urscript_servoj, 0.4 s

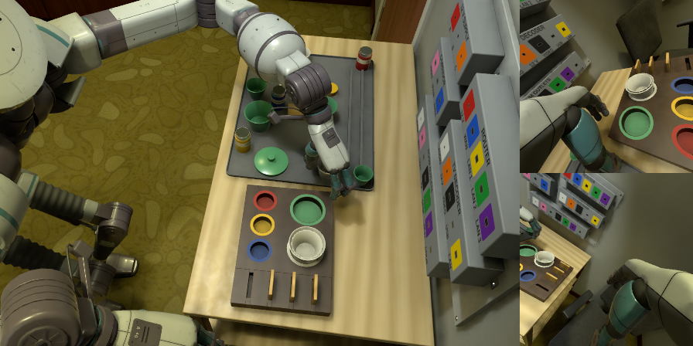R joints 44 103 18 127 -87 74 -138, 576 -395 321, 0 0 -100, 100 0 0, 119, tips 21 -14 152, 30 130 154, 6 130 155. L joints 119 45 -79 100 80 -60 10, 810 95 96, 0 0 -100, -70 71 0, 84, tips 21 -6 153, 34 -110 154, 9 -111 154. Torso joints 283. Base. Camera 728 -524 1060, -7 54 -84, 99 12 -1
servoj([0.7636, 1.8044, 0.3222, 2.2148, -1.5241, 1.2879, -2.4076]) # right
rq_move(0) # right
set_thumb([0.021, -0.014, 0.152]) # right
set_index([0.030, 0.130, 0.154]) # right
set_middle([0.006, 0.130, 0.155]) # right
servoj([2.0730, 0.7912, -1.3811, 1.7469, 1.3999, -1.0459, 0.1718]) # left
rq_move(75) # left
set_thumb([0.021, -0.006, 0.153]) # left
set_index([0.034, -0.110, 0.154]) # left
set_middle([0.009, -0.111, 0.154]) # left
set_torso([0.283])
set_base([0.000, 0.000, 0.0000])

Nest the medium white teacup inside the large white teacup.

servoj([0.7633, 1.8069, 0.3234, 2.2129, -1.5224, 1.2884, -2.4092]) # right
servoj([2.0472, 0.8720, -1.3716, 1.7010, 1.4705, -1.0223, 0.0270]) # left
set_torso([0.282])
set_base([0.000, 0.000, 0.0002])
